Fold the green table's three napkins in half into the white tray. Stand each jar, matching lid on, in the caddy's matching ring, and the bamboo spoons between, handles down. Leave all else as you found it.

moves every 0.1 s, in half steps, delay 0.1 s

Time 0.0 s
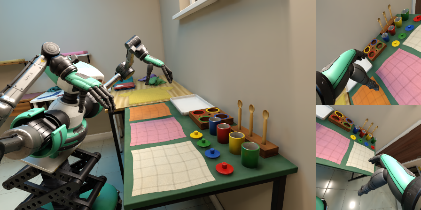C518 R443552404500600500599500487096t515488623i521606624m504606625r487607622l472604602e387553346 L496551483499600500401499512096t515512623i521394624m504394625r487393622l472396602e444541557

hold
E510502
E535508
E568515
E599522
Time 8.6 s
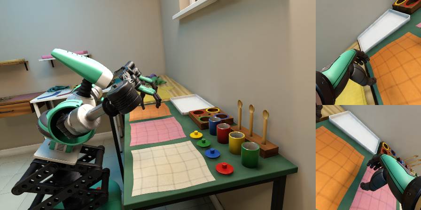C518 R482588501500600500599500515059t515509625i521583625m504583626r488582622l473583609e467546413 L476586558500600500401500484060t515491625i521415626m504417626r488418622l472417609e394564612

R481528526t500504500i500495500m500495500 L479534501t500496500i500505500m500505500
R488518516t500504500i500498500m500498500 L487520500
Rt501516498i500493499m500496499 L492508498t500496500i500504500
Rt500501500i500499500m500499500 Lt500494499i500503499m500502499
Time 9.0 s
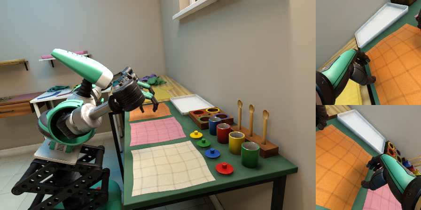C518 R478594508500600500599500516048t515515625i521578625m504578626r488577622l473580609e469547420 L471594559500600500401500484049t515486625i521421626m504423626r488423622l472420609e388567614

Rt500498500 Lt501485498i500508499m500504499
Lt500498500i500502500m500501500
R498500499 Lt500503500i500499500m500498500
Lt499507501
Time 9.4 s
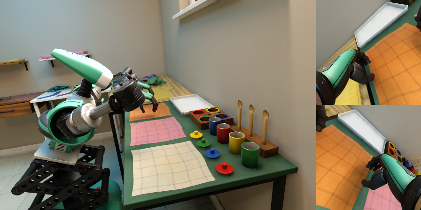C518 R478594508500600500599500516044t515518624i521576625m504577626r488577622l473580609e469547420 L471594559500600500401500484035t516476624i521427625m504426625r488423622l472420609e388567614

R500502500 L500502500
R502506501 L500506500
R501510503 L498510499
R499510502 L498510499
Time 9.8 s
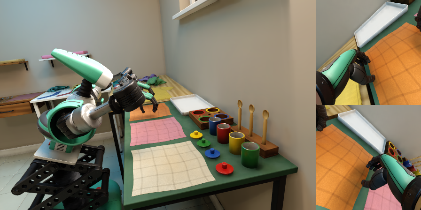C518 R478595508500600500599500516044t515517624i521577625m504577626r488577622l473580609e469547420 L471595559500600500401500484045t515483624i521424625m504423625r488423622l472420609e388567614

R499510502 L498510499
R500510500 L498512499
R500512500 L498512499
R502512501 L498510499
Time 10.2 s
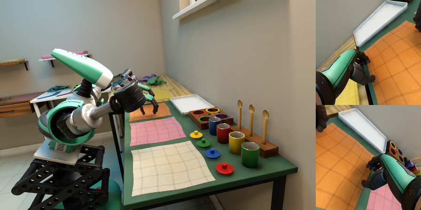C518 R478597508500600500599500516044t515517624i521577625m504577626r488577622l473580609e470548420 L471597558500600500401500484045t515483624i521424625m504423625r488423622l472420609e387568614

R500510500 L498510499
R500510500e500500500 L500510500
R500510500e499496497 L500512500
R500510500 L500512500
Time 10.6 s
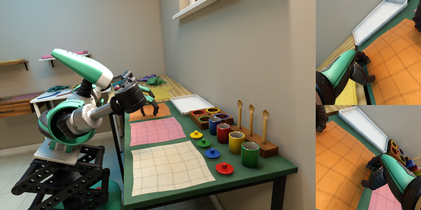C518 R479600508500600500599500516044t515517624i521577625m504577626r488577622l473580609e470549421 L471600558500600500401500484045t515483624i521424625m504423625r488423622l472420609e387569614

R498510499 L498510499
R498512499 L498510499
R500512500 L500512500
R500500500 L500498500
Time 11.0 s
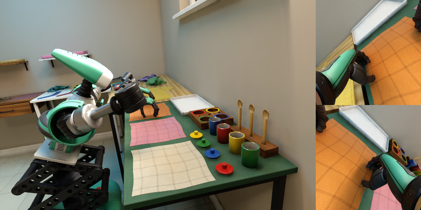C518 R479602509500600500599500516044t515517624i521577625m504577625r488577622l473580609e470550421 L471602558500600500401500484045t515483624i521424625m504423625r488423622l472420609e386570614

hold
hold
hold
hold
hold
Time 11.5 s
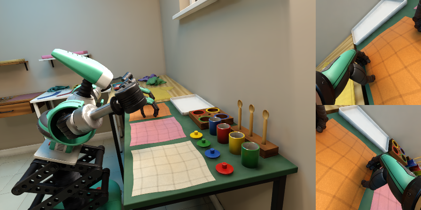C518 R479602509500600500599500516045t515517624i521577625m504576625r488577622l473580609e470550421 L471602558500600500401500484045t515483625i521424625m504423625r488423622l472420609e386570614

L500500500
L500502500
R500502500 L500504500
R500504500m499501500 L500506500
L500506500
R498506499 L500506500
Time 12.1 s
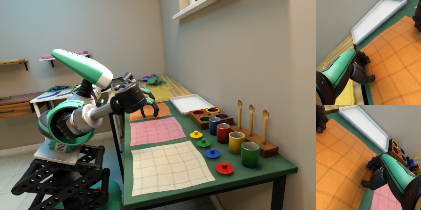C518 R479602509500600500599500516045t515516624i521576625m504576625r488577622l473580609e470550421 L471603558500600500401500484045t515483625i521424625m504423625r488423622l472420609e386570614

L500508500
Rm500501500
Rt500502500i500498500m500499500r500498500l500498500 L500506500t500498500i500501500m500501500r500502500l500502500
Rt501507499i500496500r500494500l500494500 Lt501493499i500502500r500505500l500506500
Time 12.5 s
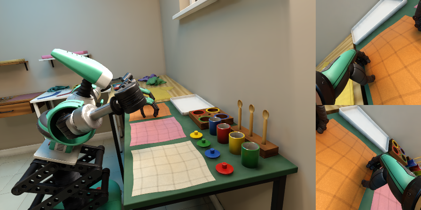C518 R478602509501600500599499516044t515517624i521577625m504577625r488577622l473580609e470550421 L471603558500600500401500484045t515483624i521424625m504423625r488423622l472420609e386570614

Rt501516497i500491499m500496499 Lt501484498i500507500m500503500
Rt502525494i500487498m500493499 Lt502476495i500510499m500506499
Rt502522494i500485497m500492498r500497500l500497500 Lt502475494i500511498m500508499r500502500l500502500
Rt499490502i500498500m500499501r500502500l500501500 Lt502481494i500511498m500510499r500505500l500504500
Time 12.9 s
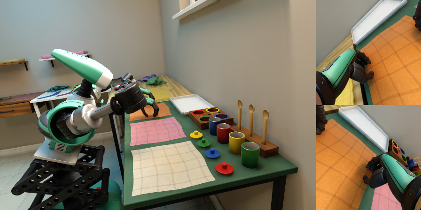C518 R479602509501600500599499516022t516535621i521573625m504572624r488571622l473574609e470550421 L471603558500600500401500484024t516466622i521430625m504425625r488428622l472426609e386570614

Rt498484505i500503501r500501500l500500501 Lt499515504i500497501m500503501r500501500l500501500
Ri500503502m500501502r500501500l500501500 Lm500503501l500499500
R500506500i500502501 L497506501t498520505i500492502
Rt500495501 Lm500502501
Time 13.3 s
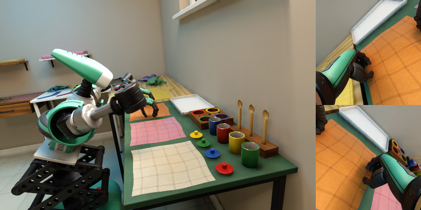C518 R478602509501600500599499516029t515526624i521570625m504571625r488572622l473574609e470550421 L471603558501600500401501484028t516472624i521430625m504428625r488429622l472427609e386570614

Rt500497501i500500501m500498501r500498500l500498500 Lt499503500i500501500r500501500l500501500
Rt500497501 Lt499502501m500504500
R498506499t500499500i500499500 Lt500500501i500502500m500503500
Rt500504499i500497499m500498499r500494500l500494500 Lt500497500i500502500m500502500r500505500l500506500
R498506499t501513497i500492498m500495499r500492500l500492500 Lt501483496i500509498m500506498r500506500l500506500
